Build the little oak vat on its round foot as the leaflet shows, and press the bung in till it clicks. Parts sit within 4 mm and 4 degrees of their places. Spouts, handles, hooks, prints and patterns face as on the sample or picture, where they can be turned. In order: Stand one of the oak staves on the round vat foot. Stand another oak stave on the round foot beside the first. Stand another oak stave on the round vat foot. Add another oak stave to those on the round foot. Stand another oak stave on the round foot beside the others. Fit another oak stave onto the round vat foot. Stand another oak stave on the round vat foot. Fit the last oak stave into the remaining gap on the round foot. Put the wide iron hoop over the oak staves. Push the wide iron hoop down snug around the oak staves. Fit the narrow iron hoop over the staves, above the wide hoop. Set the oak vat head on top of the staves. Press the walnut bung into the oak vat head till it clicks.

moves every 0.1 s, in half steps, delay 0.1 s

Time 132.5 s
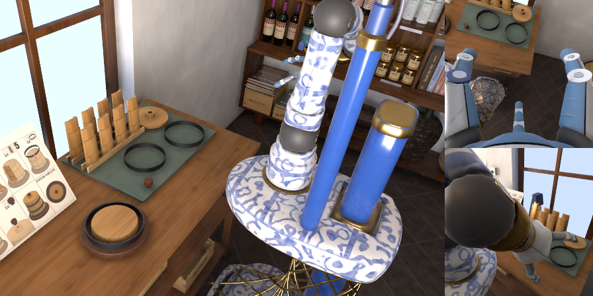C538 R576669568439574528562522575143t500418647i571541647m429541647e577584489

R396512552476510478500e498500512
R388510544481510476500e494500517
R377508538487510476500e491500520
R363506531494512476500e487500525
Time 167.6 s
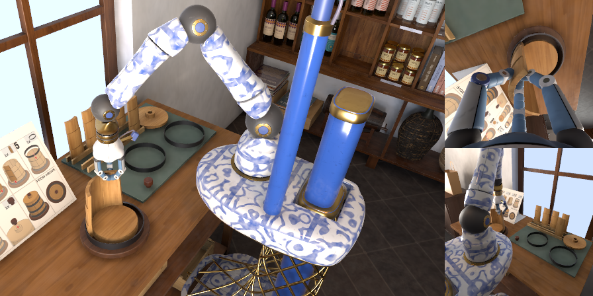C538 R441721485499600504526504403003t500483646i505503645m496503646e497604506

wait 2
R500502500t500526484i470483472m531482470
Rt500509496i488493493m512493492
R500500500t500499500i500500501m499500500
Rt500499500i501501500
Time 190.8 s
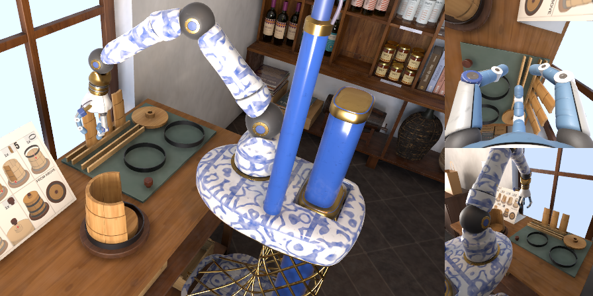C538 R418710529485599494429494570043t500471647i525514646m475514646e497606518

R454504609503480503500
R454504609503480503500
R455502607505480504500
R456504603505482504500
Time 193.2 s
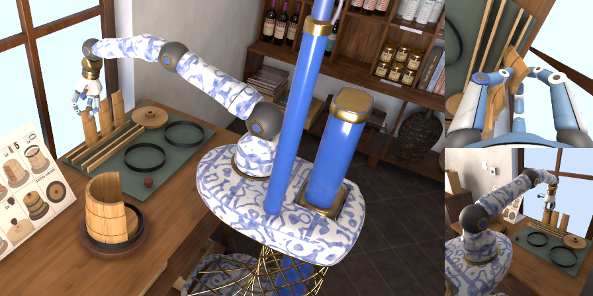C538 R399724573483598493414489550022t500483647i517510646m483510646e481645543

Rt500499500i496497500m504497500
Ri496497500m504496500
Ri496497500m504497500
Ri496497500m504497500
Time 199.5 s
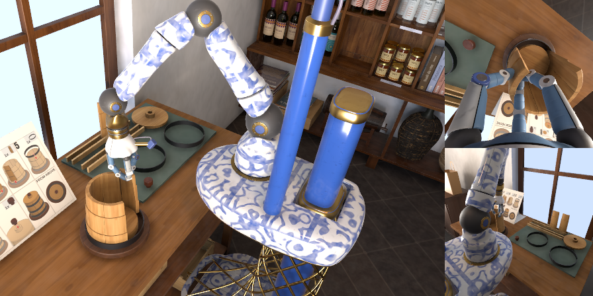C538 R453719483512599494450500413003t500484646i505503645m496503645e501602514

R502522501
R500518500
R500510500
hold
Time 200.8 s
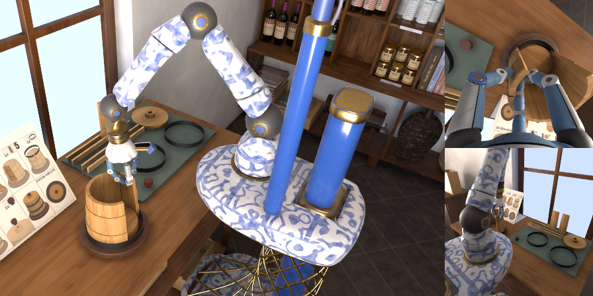C538 R453723484512599494450500413011t500479645i508505645m493505645e498604514

R500478500t500487501i516509501m483509501
R500460500t500495501
R497442501499502502500t500502500
R496438511499506502500t500504500
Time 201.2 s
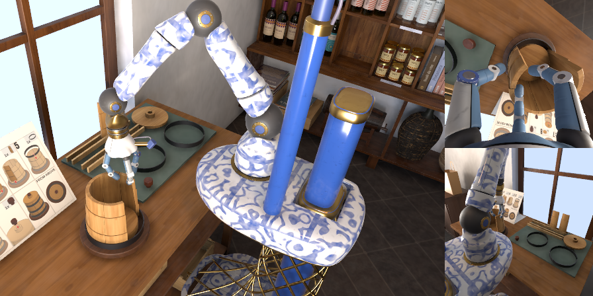C538 R453716484511599494450500413044t500466647i524514646m476514646e501602514

R488458534499514502500t500504500
R478480556501524503500
R466494581502534505500t500501500
R462502599502542507500
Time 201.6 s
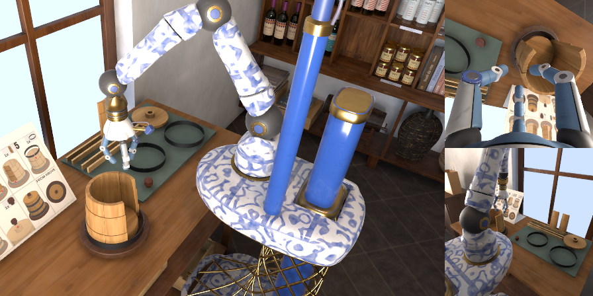C538 R449708492508599493439499421043t500471647i525515646m475515646e507598516

R458504608504546508500
R457504612505546508500
R458504610505546508500
R458504608505546508500
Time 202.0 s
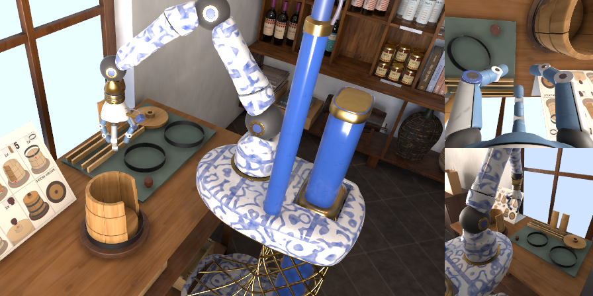C538 R439709516500600494416497446043t500470647i525515646m475515646e506600522

R456502609508548507500
R457502608508546507500
R456504609511546506500
R457504612511546506500
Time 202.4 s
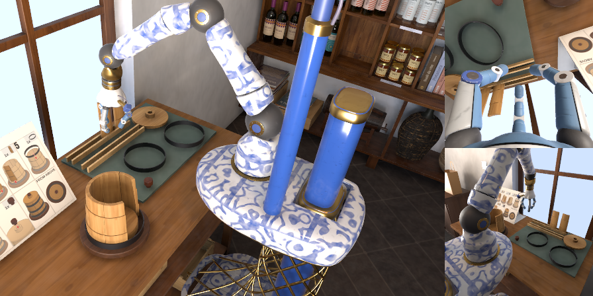C538 R429710540494600499403494479043t500470647i525515646m475515646e503605528

R456504609509546505500
R457502608509548503500
R454504609511548504500
R455504605511546504500
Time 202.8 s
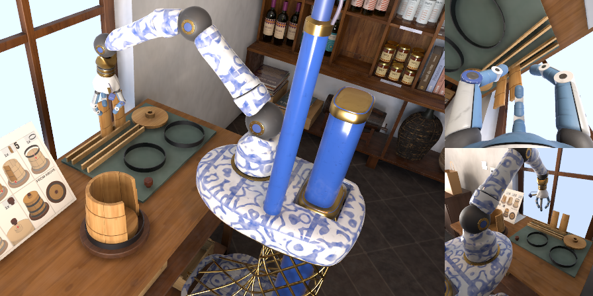C538 R420711564493599508401492513043t500470647i525515646m475515646e495614533

R456504603510544502500
R457506595510540502500
R465516572508528501500
R478524549504514499500
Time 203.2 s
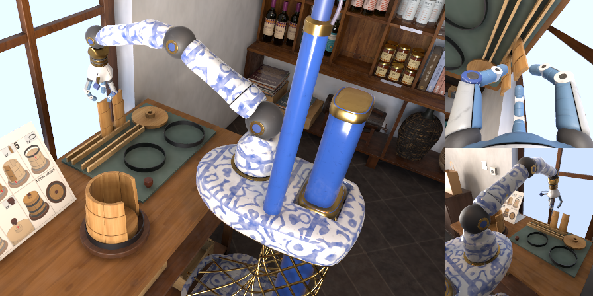C538 R411712586496599516410490543043t500470647i525515646m475515646e485632539

R488520528504506501500
R494512511
hold
hold
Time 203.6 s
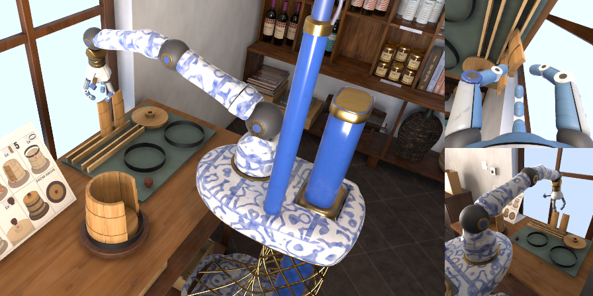C538 R408716591497598518412489547043t500470647i525515646m475515646e481643542

hold
hold
hold
R500506500498500499500t500503500i498499500m502498500
R502514501t500505500i496498500m504497500
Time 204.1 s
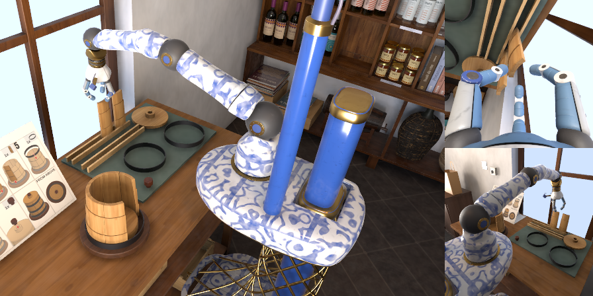C538 R408716591497598518412489547043t500470647i525515646m475515646e481643542

R502524501t500505500
R501530498t500505500i496497500m504498500
R500530500t500505500i496497500m504498500
R500524500t500505500m504498500
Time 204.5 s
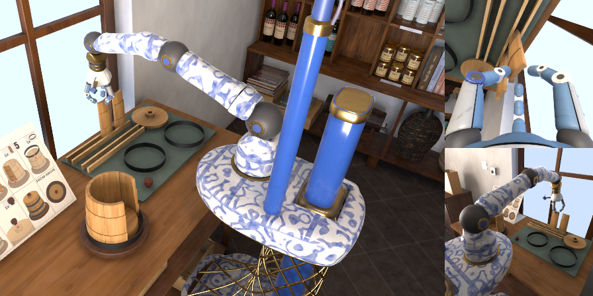C538 R408720591497598517412489547034t500476647i522513646m479512646e481645542

R503514499t500505500i496498500m504498500
R503506499t500505500i496498500m504498500
R503502499t500505500i496498500m504497500
Rt500505500i496498500m504497500
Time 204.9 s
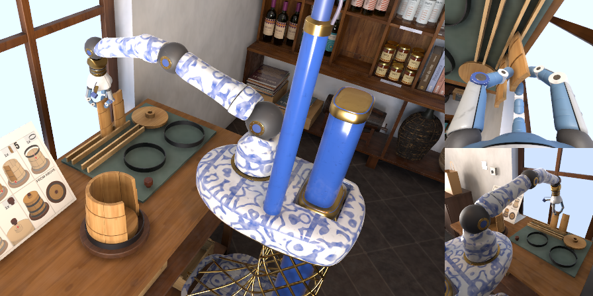C538 R409724591497598517412489547024t500482647i517510646m483510647e481646542

Rt500499500i496497500m504497500
Ri496497500m505496500
Rt500499499i496496499m505496499
Ri495497500m505496500
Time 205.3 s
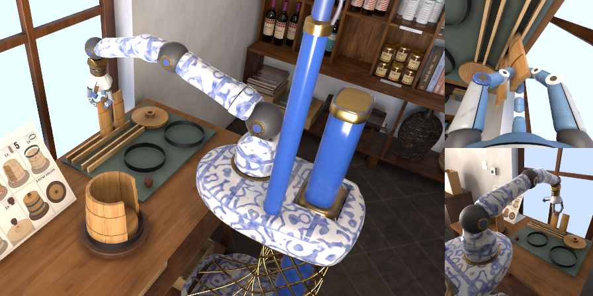C538 R409724591497598517412489547019t500483647i514509647m486509647e481646542

Ri496497500m505496500
Ri496497500m505496500
Ri495497500m506496499
Ri495496500
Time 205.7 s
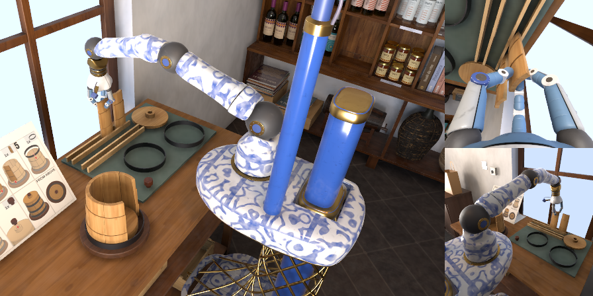C538 R409724591497598517412489547011t500481647i509506647m492506648e481646542

Ri497497499m502498498
Rt500515493i483490487m518489487
Rt500527484i470482471m532481470
Rt500536475i463478457m539477456
Rt500534476i464479459m538478457
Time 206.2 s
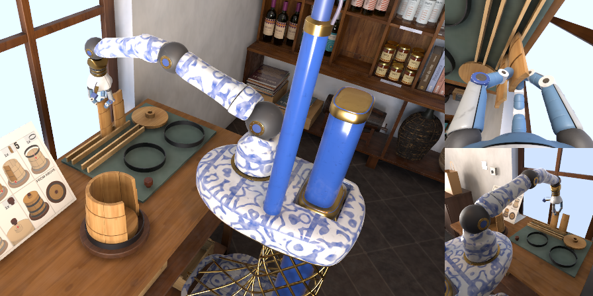C538 R409724591497599517412490547004t500483646i505503646m495503646e481646542

R500494500i464480461m537478459
R500478500
R501458498t500533478m537478458
R504440495500498500500
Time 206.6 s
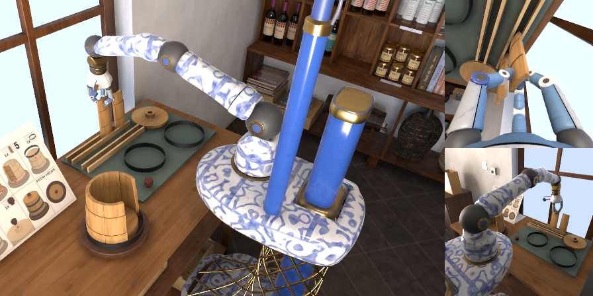C538 R409721591497599517412490547003t500484645i505503645m496503646e481645542

R507432488
R521450465498494499500i464479460
R536474443499488497500
R550490420499484497500
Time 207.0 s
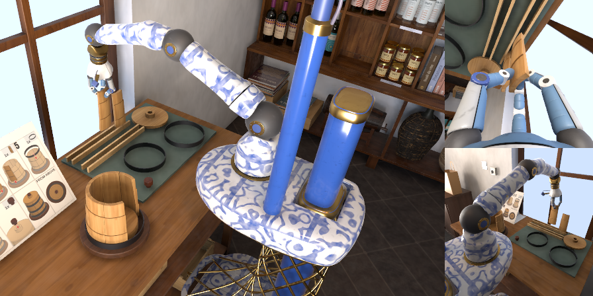C538 R412710586497599517410490543003t500484645i505503645m496503646e484634540

R560496405499484497500
R565498398498482495500e549416458
R566500396498480495500
R566502396498480495500
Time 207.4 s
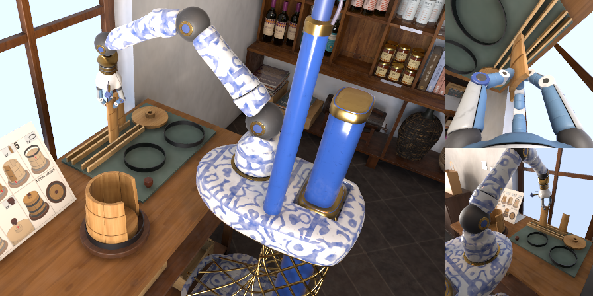C538 R425709565496599516405491531003t500484645i505503645m496503646e494613530

R564500395496482494500
R564500395496482494500
R564500395498482495500
R564502395498480493500
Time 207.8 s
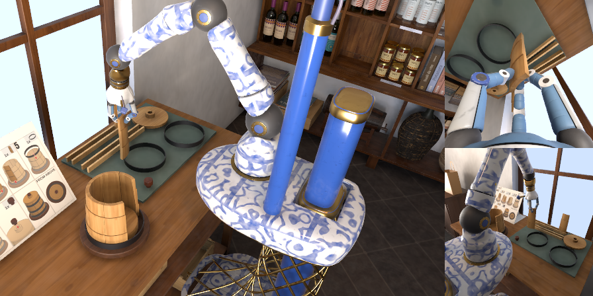C538 R439709543496599515402493517003t500484645i505503645m496503646e504601520

R564500394498480493500
R564500395498482495500
R563500397498482495500
R564500395498480493500
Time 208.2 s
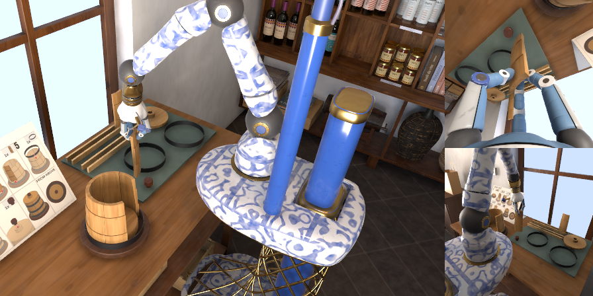C538 R453709521497599514400496503003t500484645i505503645m496503646e514593511

R564500395498480493500
R562500393498482495500
R560500394499482496500
R551502401499482496500
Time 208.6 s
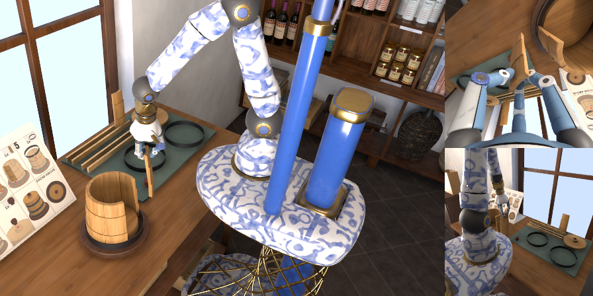C538 R465709501497599513401499490003t500484645i505503645m496503646e523589503

R532504412498482493500
R495506420498484493500
R462508429499486496500
R449510441499488497500
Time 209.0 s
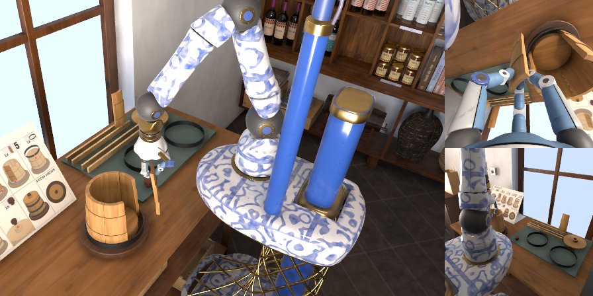C538 R470710480499599514403502476003t500484645i505503645m496503646e523589498

R456510456498492499500
R473506475
R486502491
R496498499500500500500
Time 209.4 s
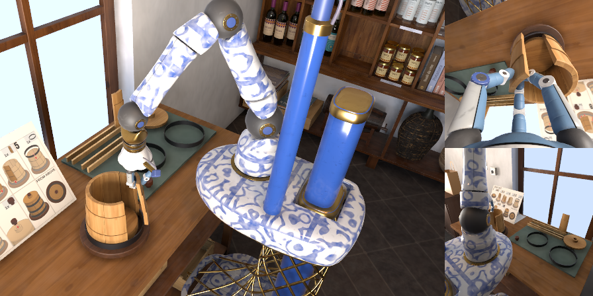C538 R463712472499599513404503471003t500484645i505503645m496503646e513593495

R498498499
hold
hold
hold
R497506509500502506500
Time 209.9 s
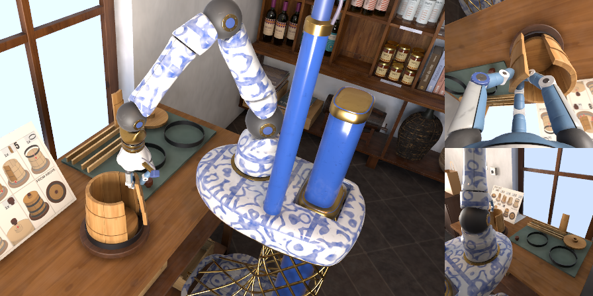C538 R462712471499599513404503471003t500484645i505503645m496503646e512594495

R492512516500502513500
R492518516498502512500
R495522513499502508500
R497524508
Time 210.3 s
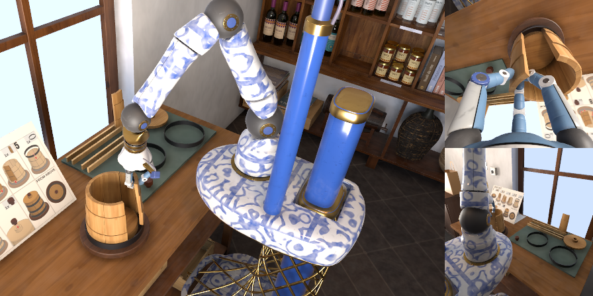C538 R461715474493599513404497472003t500484645i505503645m496503646e513593495

R499522502
R500522500
R500518500
R500516500
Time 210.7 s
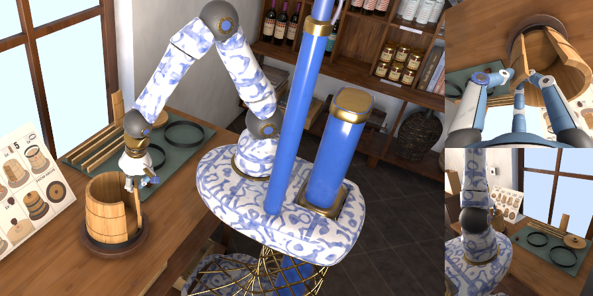C538 R460720475492599513404495473003t500484645i505503645m496503646e510595494

R500514500
R500508500
Rm537477459
hold
